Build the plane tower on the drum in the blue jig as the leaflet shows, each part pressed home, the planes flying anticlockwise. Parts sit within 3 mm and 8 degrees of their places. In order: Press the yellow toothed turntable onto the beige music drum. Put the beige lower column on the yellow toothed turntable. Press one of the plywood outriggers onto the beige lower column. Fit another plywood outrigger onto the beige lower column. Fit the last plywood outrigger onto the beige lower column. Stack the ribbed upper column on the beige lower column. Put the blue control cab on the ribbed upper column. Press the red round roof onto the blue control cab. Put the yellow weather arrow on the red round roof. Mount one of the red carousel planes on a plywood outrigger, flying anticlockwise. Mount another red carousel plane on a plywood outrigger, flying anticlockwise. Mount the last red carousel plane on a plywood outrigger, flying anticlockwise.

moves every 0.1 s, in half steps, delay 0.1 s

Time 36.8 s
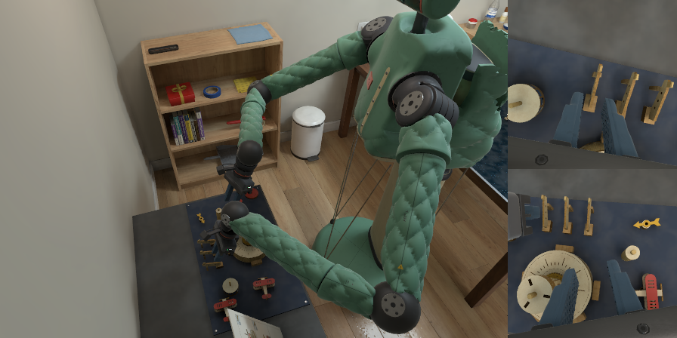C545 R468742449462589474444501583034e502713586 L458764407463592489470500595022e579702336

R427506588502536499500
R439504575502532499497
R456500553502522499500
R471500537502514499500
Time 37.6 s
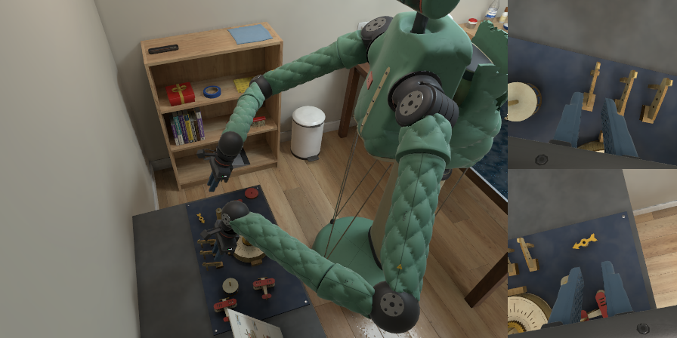C545 R450744469458590487471500596022e504713597 L458765407463592489470500595022e579702336

hold
L501506502
L501518502
L501536504
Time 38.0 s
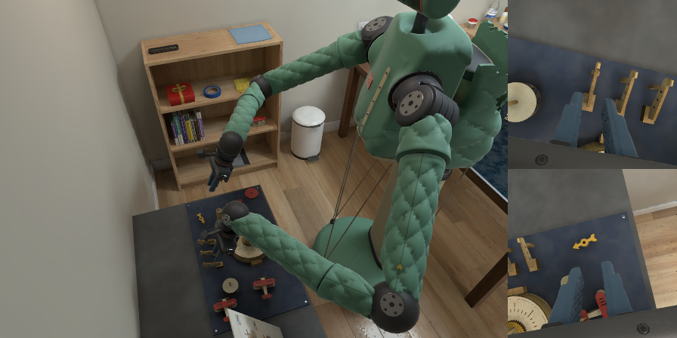C545 R451744469458590487471500596022e504713597 L458766407463592489470500595022e578703337

L501550504
L503552503
L503542501
L503526501
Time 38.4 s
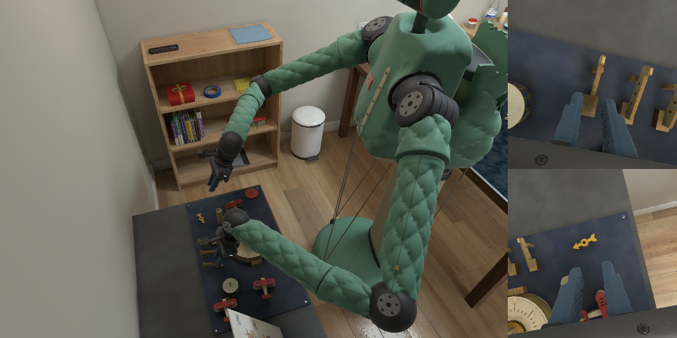C545 R451744469458590487471500596022e504713597 L458776407463592489470500595022e579706338

L501512502
L503502501
hold
L503498501498500501478
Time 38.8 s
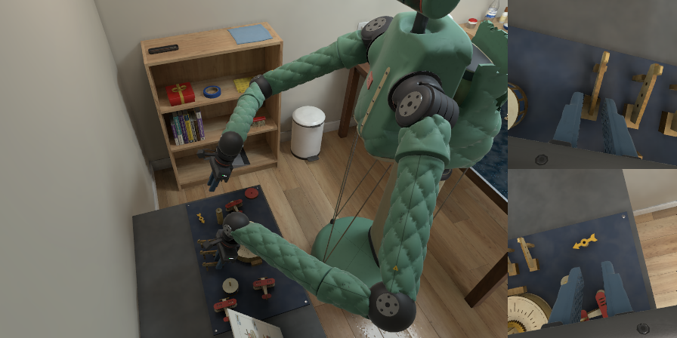C545 R451744469458590487471500596022e504713597 L458779407463592489470500595022e579708339

hold
hold
hold
hold
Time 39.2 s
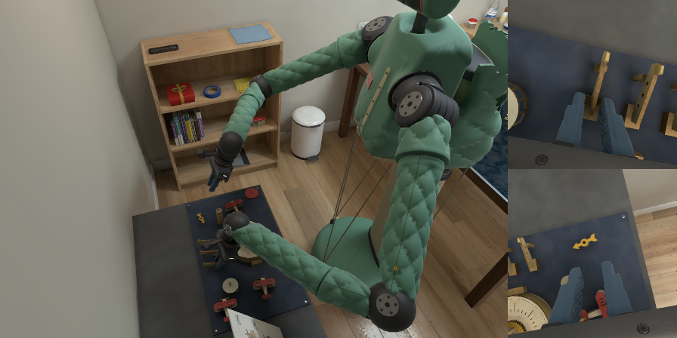C545 R451744469458590487471500596022e504713597 L458779407463592488470500595007e579708339

hold
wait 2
L501490504
L503480503
L503464501
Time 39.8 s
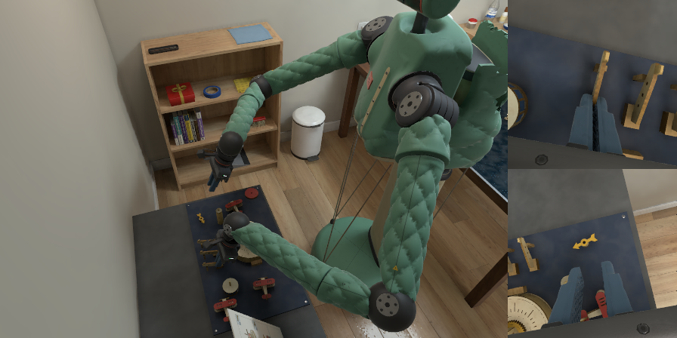C545 R451744469458590487471500596022e504713597 L458779407463592488470500595003e579708339

L503448503500504500500e491480493
L508428510500514500500
L515416518500524500500
L526414529502540499500
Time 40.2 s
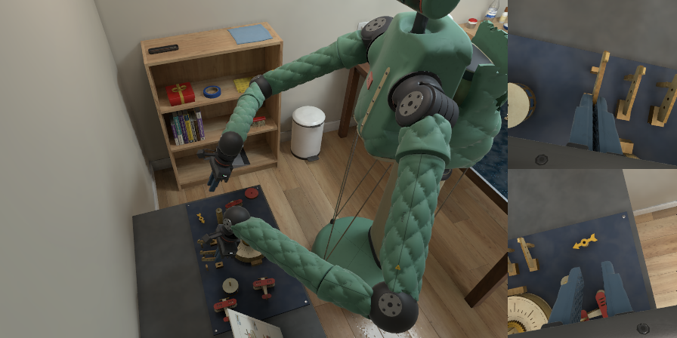C545 R451744469458590487471500596022e504713597 L459767408462592491477500597003e580701336

L531420535502552499500
L535436540500562500500
L539448545500568500500
L541462546500570500500
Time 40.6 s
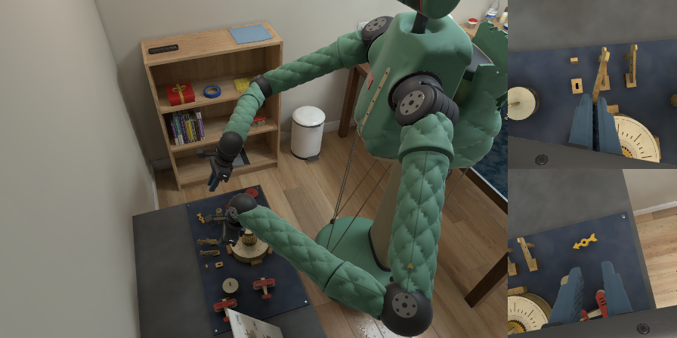C545 R451744469458590487471500596022e504713597 L464754414461592503508500600003e582693332

L541468546502568499500
L544470547502568499500
L545470545502568499500
L545470545500570500500
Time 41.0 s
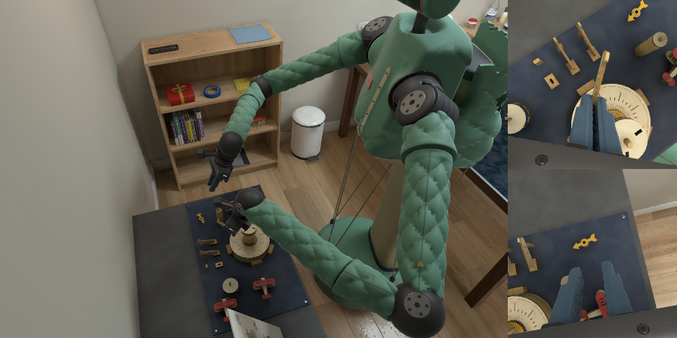C545 R451744469458590487471500596022e504713597 L473747423467592521554500584003e585687328

L544474543500568500500
L541482540500562500500
L537492535502554499500e483502506
L527508526499542498500
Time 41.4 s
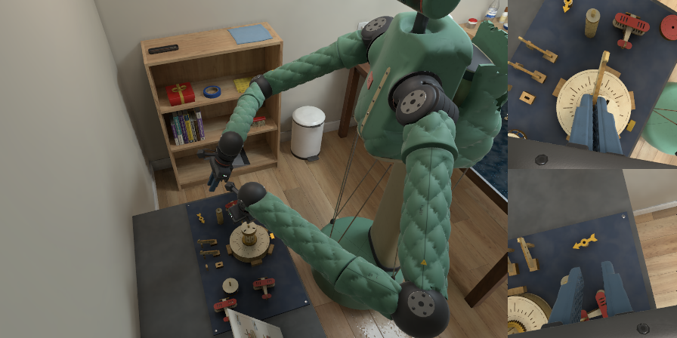C545 R451744469458590487471500596022e504713597 L481742432480592533586501550003e585684328

L520522518499528498500
L513526510500514500500
L506520504
L503510501
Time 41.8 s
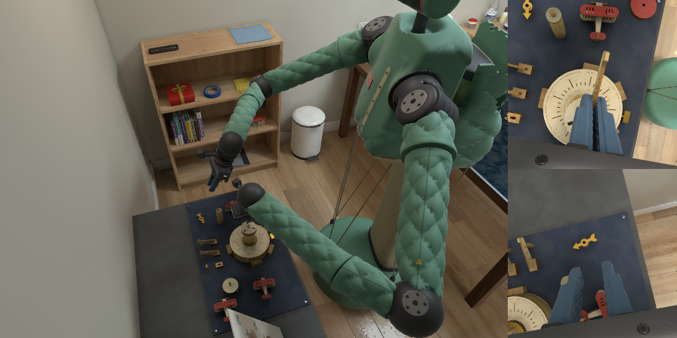C545 R451744469458590487471500596022e504713597 L486746435488592537595500530003e584686329

hold
L503498501
hold
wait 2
L501498502500502500500
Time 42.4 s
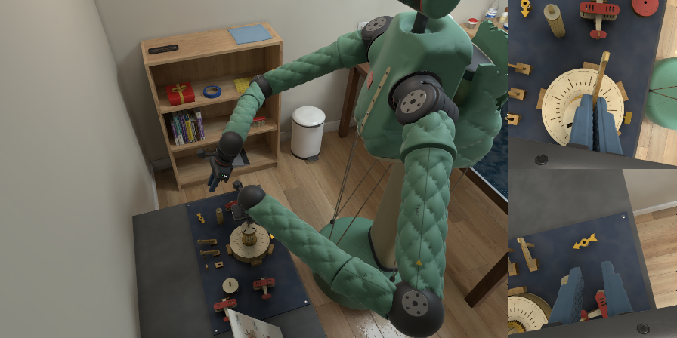C545 R451744469458590487471500596022e504713597 L486748435488592537595500530003e584686329

L501502504
L501504504500502500500
L501506504
L501506502
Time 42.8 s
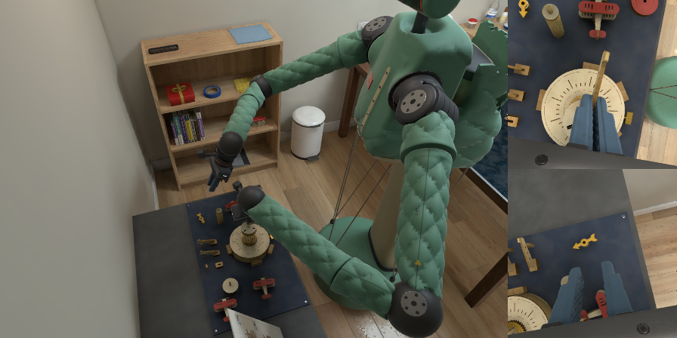C545 R451744469458590487471500596022e504713597 L485749435489592537596500529003e583687329

L501506502
L503506501
L503506501
L501504502
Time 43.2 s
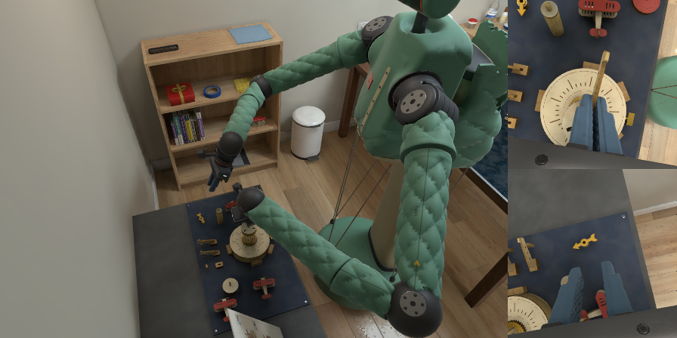C545 R451744469458590487471500596022e504713597 L485751435489592537596500529003e583688329

hold
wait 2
L503498501
L503500501
L503504503
